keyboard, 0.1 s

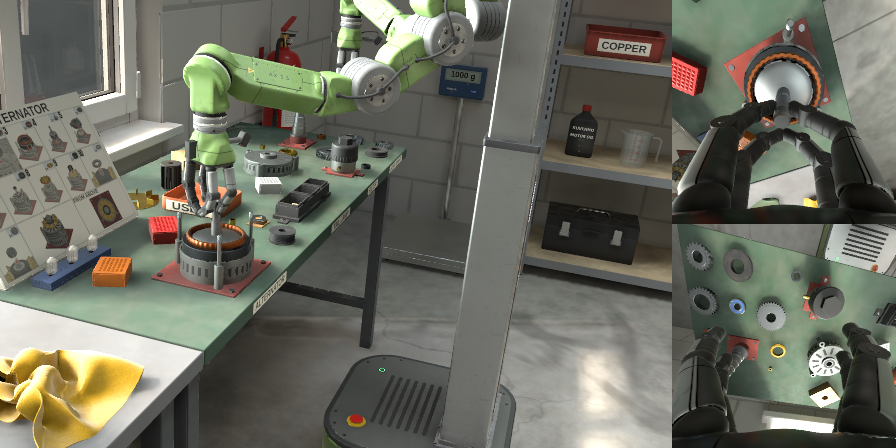R 59 371 2129, 0 100 0, -8 0 -100, 126, tips 18 -74 147, 18 74 147, -18 74 147, -18 -74 147. L -199 478 1287, 0 100 0, 71 0 -71, 9, tips 18 10 145, 18 -15 147, -18 -5 145, -18 4 145. Base. Camera 614, 3 36 93, 100 -8 0

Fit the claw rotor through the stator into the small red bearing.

L> x4 thumb 0 8 3 index 0 -13 5 middle 0 -12 6 ring 0 12 6
